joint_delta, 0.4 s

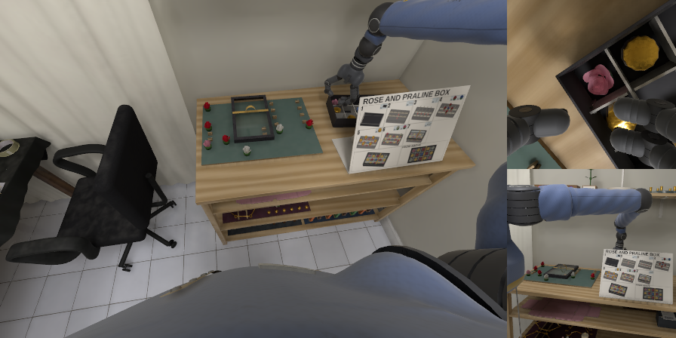R joints 99 49 -119 75 -60 14 -109, 909 -495 73, 12 13 -98, -66 -73 -17, 37, tips 0 -31 159, 15 28 160, -15 29 160. Torso joints 705. Base. Head -6 57. Camera 127 -16 717, 54 -5 -84, -10 -99 -1

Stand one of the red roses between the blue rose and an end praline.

R541468441572485516278499t500501500i500500501m500500500 T501 B500500500 E501500
